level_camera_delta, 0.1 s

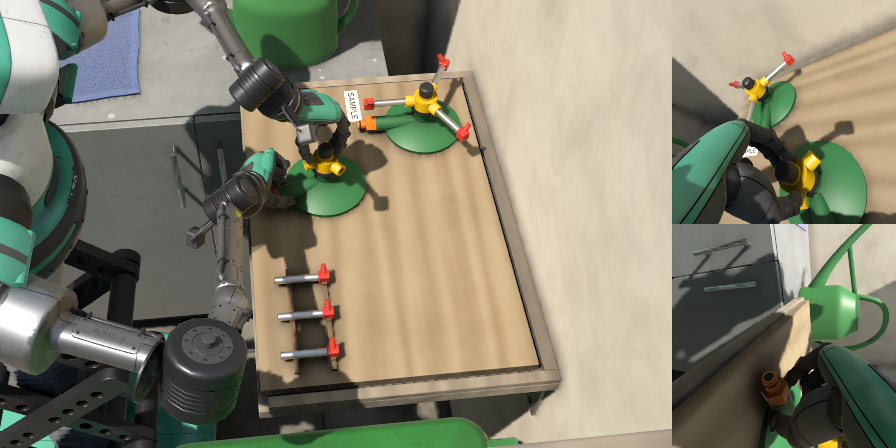R -74 1154 929, 61 75 25, -37 0 93, 10, tips 15 32 124, 16 67 124, 6 45 62, -10 43 56, -22 42 51. L -15 1079 959, -2 100 0, -82 -2 -57, 34, tips 15 -26 124, 24 -74 126, 7 -75 125, -10 -40 66, -22 -40 60. Base. Camera 1191, 1 80 60, 100 -1 0

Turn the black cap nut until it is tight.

R501500501500500500490t501516495i501487497m500500500r500500500l500500500 L501502504500500500496t500496500i500501500m500500500r500500500l500500500 B500500500
